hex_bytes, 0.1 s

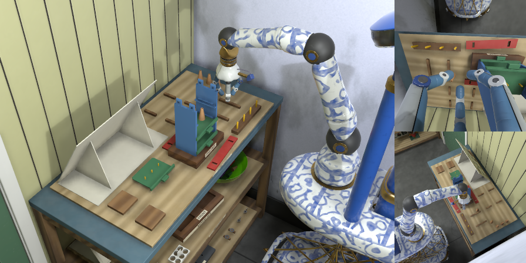R 118 1086 1430, 3 100 6, -87 5 -48, 30, tips 0 -23 147, 20 11 147, -20 11 147. Base. Camera 1290, 0 67 75, 100 0 0

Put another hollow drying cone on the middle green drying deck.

72D8078D87E981778CC9C800800800800800800800800800800800800
